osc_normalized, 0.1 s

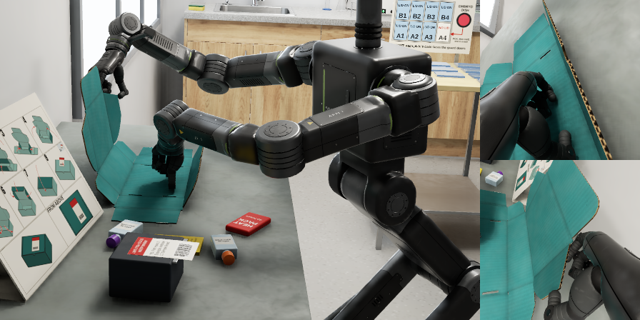R 544 -382 1014, -7 24 -97, 82 56 8, 30, tips 16 15 107, 16 77 107, 6 44 75, -10 40 66, -21 39 59. L 455 -147 849, 8 -1 -100, 32 95 2, 30, tips 16 -16 107, 16 -77 107, 6 -44 75, -10 -40 66, -21 -39 60. Base. Camera 1033 1540 1490, -39 -87 -30, -92 40 4

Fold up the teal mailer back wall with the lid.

[-0.034, 0.017, -0.016, 0.072, -0.055, 0.142, 0.38, 0.000, 0.000, 0.000, 0.000, 0.000, 0.000, 0.000, 0.000, 0.000, 0.000, 0.000, 0.000, 0.000, 0.000, 0.000, 0.000, 0.000, 0.000, 0.000, 0.000, 0.000, 0.13, 0.000, 0.000, 0.000, 0.000, 0.000, 0.000, 0.000, 0.000, 0.000, 0.000, 0.000, 0.000, 0.000, 0.000, 0.000, 0.000, 0.000, 0.000]
